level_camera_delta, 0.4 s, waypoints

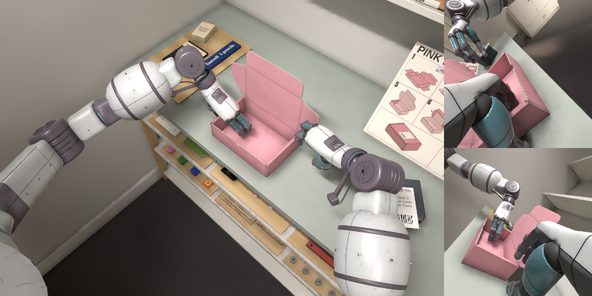R 180 861 568, -12 90 42, -49 -42 77, 49, tips 21 23 154, 30 91 155, 5 92 155. L -39 956 750, 17 97 19, -71 -1 70, 79, tips 21 -8 153, 27 -107 154, 6 -108 155. Base. Camera 1780, -6 82 56, 100 7 0

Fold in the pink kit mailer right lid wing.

R526500486513508520498t500502500i500500499m500499500 L500524502502501504501t500500500i504499501m500500500 B500500500
